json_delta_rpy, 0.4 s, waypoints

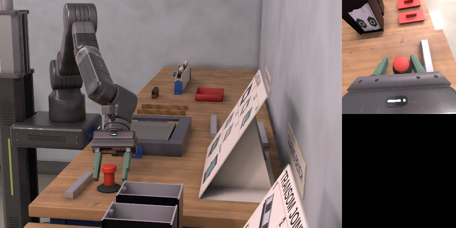R 421 -735 39, 4 -71 -71, -100 -1 -5, 62. Base. Camera 731 -1943 495, -13 96 -23, 99 13 1

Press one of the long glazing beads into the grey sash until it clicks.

{"arm": {"position": {"x": 0.0, "y": 6.0, "z": 13.6}}, "base": {"forward": -0.1, "left": 0.0, "turn_left": 0.0}}
